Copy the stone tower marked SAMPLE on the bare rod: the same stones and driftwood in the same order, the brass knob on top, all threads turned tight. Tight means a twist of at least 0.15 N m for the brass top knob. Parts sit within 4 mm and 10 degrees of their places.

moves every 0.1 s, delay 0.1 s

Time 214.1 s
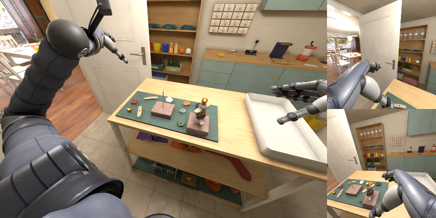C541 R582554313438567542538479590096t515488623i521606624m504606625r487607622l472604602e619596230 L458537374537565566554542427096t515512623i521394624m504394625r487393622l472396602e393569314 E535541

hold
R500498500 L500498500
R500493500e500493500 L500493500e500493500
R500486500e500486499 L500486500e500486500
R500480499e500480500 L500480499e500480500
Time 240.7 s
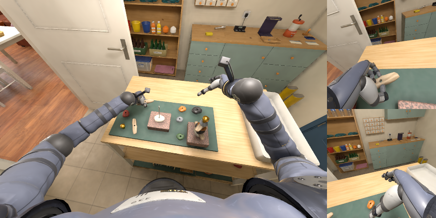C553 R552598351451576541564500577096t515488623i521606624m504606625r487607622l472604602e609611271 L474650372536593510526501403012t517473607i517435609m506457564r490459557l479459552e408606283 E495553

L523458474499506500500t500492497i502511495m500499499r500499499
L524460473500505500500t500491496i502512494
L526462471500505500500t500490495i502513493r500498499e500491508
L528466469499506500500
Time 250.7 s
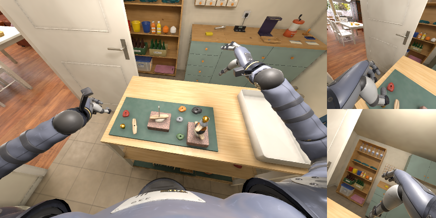C553 R572582376467569564510435575096t515488623i521606624m504606625r487607622l472604602e625596264 L432616337541577549577500436024t516480606i517426608m506457574r490460566l479461560e372589244 E495553

R500522487477505518500e504494498
R499519487480505515500e504494499
R499516488482505513500e502496500
R498514488484504511500
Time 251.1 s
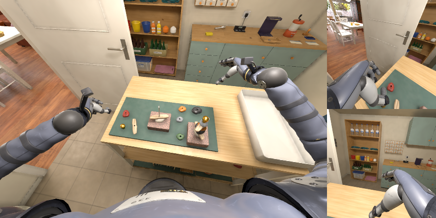C553 R571593370450576542531471590096t515488623i521606624m504606625r487607622l472604602e627594263 L432616337541577549577500436024t516480606i517426608m506457574r490460566l479461560e372589244 E495553

R498510490487503509500
R498508491490502507500
R499505493492502504500
R499503496495501502500
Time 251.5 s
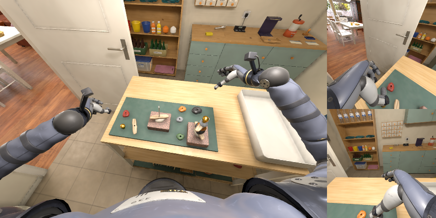C553 R570598365441575529539495592096t515488623i521606624m504606625r487607622l472604602e627594262 L432617337541577549577500436024t516480606i517426608m506457574r490460566l479461560e372589244 E495553

R499501499498500501500
R500501500
hold
hold
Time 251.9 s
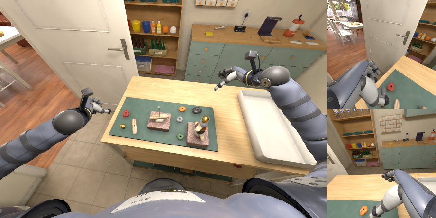C553 R570599364439575526540500592096t515488623i521606624m504606625r487607622l472604602e627594263 L432617337541577549577500436024t516480606i517426608m506457574r490460566l479461560e372589244 E495553

hold
Rm500498500
Ri498500500m500481499r500489501l500498501
Ri496500500m500456485r500458494l502476507
Ri495500500m502444462r502436467l506446496
Ri496500500m502457456r503448447l507438468
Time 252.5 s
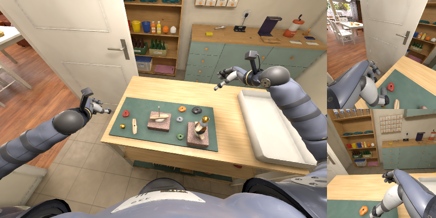C553 R570599364439575526539500592093t515488623i519606624m504586623r487592622l472599605e627594263 L432617337541577549577500436024t516480606i517426608m506457574r490460566l479461560e372589244 E495553

Rm502481468r502475453l504461454
Rm501495486l502487465
Rm500499493r500500493l501500485
Rt500501500i500497501m500500495r500500497l501500493
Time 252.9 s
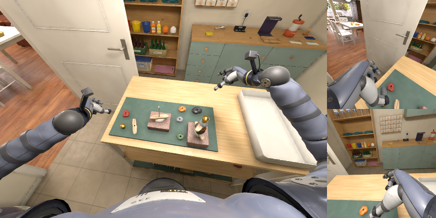C553 R570599364439575526540500592072t515488623i515605624m506544579r490540569l478539566e627594263 L432617337541577549577500436024t516480606i517426608m506457574r490460566l479461560e372589244 E495553

R500507499t500505501i500491501
R501517499
R502531499t500506501i500496501
R502543499t500511502i500493502m500500499r500501499l500500499
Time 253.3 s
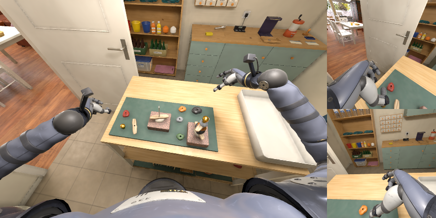C553 R570603363439575526539500592064t515492624i515597625m506544574r490540566l479539560e627595261 L432617337541577549577500436024t516480606i517426608m506457574r490460566l479461560e372589244 E495553

R502550499t500504500i499500500m500499500r500501500l500500501
R502551499m500499500l500500501
R501551499i500503499m500500501
R501551499
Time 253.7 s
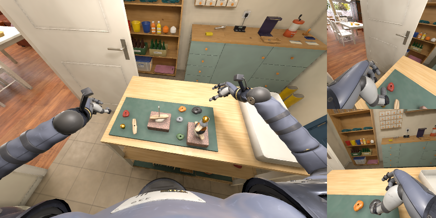C553 R571624363439575526539500592056t515498625i515595626m506543574r490541566l478539560e623602255 L432617337541577549577500436024t516480606i517426608m506457574r490460566l479461560e371589244 E495553

R500551500
R499550501
R497544501e488514498
R496533501
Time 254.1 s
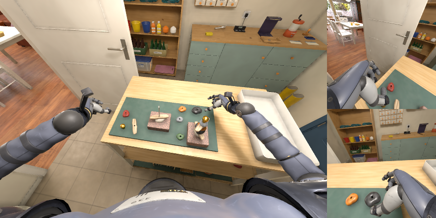C553 R571647363439575526539500592058t515497624i515596625m506544575r490541566l478539560e618610252 L432617337541577549577500436024t516480606i517426608m506457574r490460566l479461560e372589244 E495553

R497519501
hold
hold
R500500500
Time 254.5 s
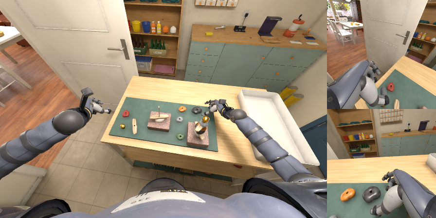C553 R570656364439575526539500592058t515497624i515596625m506544575r490541566l478539560e615613252 L432616337541577549577500436024t516480606i517426608m506457574r490460566l479461560e372589244 E495553

hold
hold
hold
R497504502
R493509504500499500500
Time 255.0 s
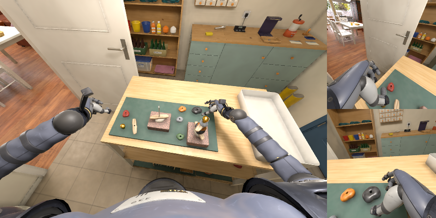C553 R570656364439575526540500592058t515497624i515596625m506544575r490541566l478539560e615614252 L432616337541577549577500436024t516480606i517426608m506457574r490460566l479461560e372589244 E495553

R488514505
R486517507501499500500t500506500i500496500
R486517507i500495500
R489514505500499500500t500506500i500495500
